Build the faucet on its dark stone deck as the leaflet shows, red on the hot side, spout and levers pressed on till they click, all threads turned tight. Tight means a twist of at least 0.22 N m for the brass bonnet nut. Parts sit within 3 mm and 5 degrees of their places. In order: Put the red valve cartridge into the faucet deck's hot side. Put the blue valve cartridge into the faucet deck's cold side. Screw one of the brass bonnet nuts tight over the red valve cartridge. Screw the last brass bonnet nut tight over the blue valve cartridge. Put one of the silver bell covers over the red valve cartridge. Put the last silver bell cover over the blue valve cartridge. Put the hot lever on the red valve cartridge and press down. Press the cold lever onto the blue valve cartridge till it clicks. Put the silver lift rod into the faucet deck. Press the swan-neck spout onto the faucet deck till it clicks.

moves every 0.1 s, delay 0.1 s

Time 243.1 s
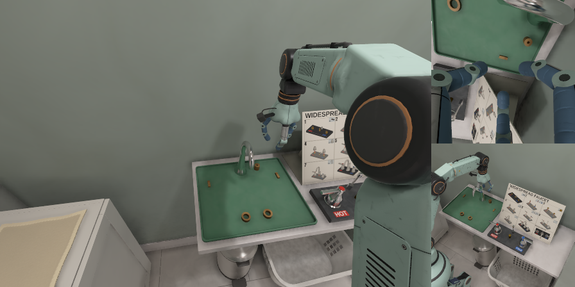C539 R554594373501600500516500599046t500469647i527516646m473516646e554524285

R463489520500537501500
R463490519500536500500
R464493518501534500500
R470500515501523501500
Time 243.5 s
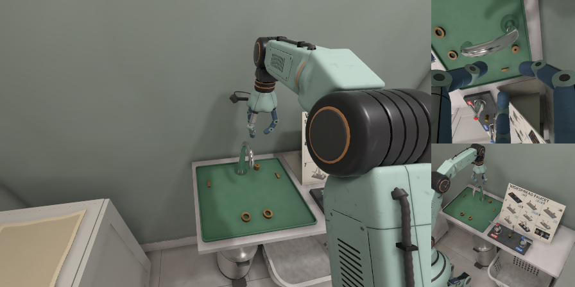C539 R538589382501600499566500575046t500469647i527516646m473516646e548531295

R480507511500509501500
R490507506
hold
hold
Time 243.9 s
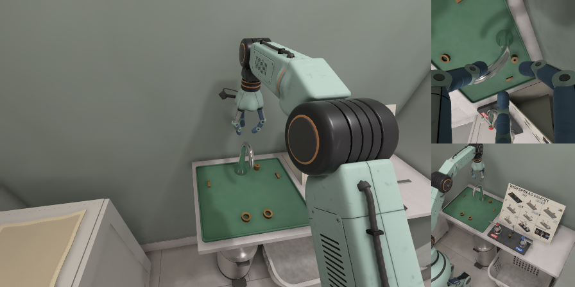C539 R530591386500600500576500565046t500469647i527516646m473516646e544536300

hold
R500500500
hold
R500503500
R501512501500501500500
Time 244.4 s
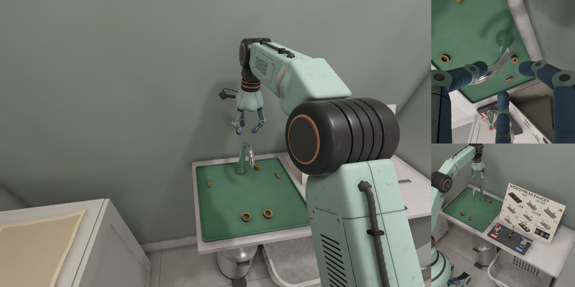C539 R530591386500600500576500565046t500469647i527516646m473516646e544536300

R501521502500503500500
R501528502500504500500
R501531501500503500500
R501532501500502500500
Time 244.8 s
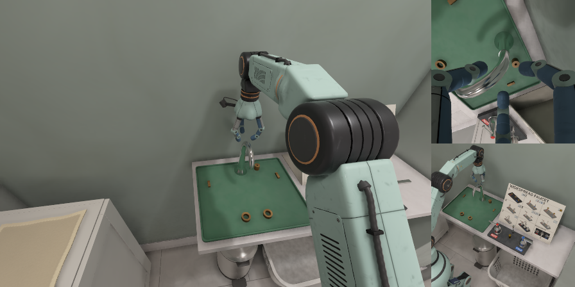C539 R531601386500600500578500562046t500469647i527516646m473516646e544536300

R500531500
R500530500
R500526500
R500520500
